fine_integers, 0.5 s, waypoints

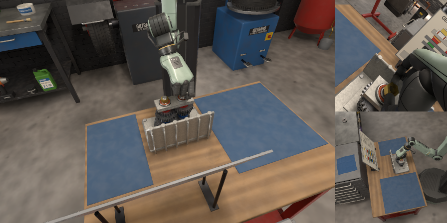R 517 139 185, -1 -1 -100, 76 65 -2, 11, tips 23 35 129, 23 76 131, 8 54 75, -13 51 67. Base. Camera 1082 241 666, -68 -20 -70, -23 97 -6
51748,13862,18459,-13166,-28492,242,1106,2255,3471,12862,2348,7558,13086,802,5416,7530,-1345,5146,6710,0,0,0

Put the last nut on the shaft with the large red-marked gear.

51713,13787,17861,-14498,-27843,212,0,2268,3966,12636,2462,6747,12763,805,5334,7594,-1342,5106,6733,10,0,-1
